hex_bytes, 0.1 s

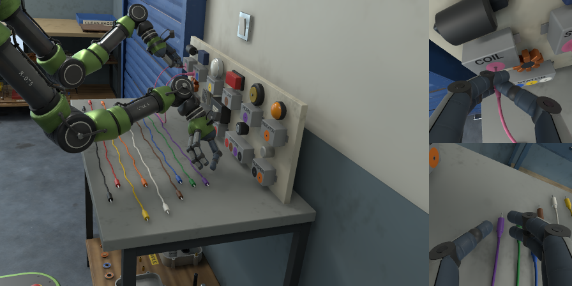R 31 531 1090, 21 57 -80, -78 -40 -49, 19, tips 0 -19 146, 12 17 147, -12 18 147. L -106 403 1690, 68 63 38, 14 39 -91, 0, tips 0 3 141, 12 3 142, -12 -13 148. Base. Camera 580, 4 39 92, 100 -9 0

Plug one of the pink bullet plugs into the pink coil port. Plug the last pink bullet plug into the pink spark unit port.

800800800800800800D8080080080080080080080080080080F7FA816800800800FFF800800800800800800800800800800800800
